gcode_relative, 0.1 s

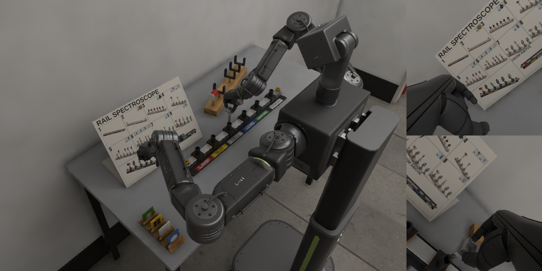R 454 -52 160, 3 -1 -100, 100 1 3, 9, tips 13 24 105, 13 54 105, 5 37 53, -8 36 47, -18 35 43. L 439 393 210, 1 0 -100, -100 0 -1, 21, tips 13 -16 105, 13 -63 106, 5 -37 62, -8 -34 55, -18 -33 50. Base. Camera -226 840 1113, 48 -52 -71, -73 -68 -1

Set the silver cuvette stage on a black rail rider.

T1 G91 G1 X-0.4 Y0.0 Z-1.4 A0.7 B1.1 C-0.5 S0.0
T2 G91 G1 X0.0 Y0.0 Z0.0 A0.0 B0.0 C0.0 S21.2
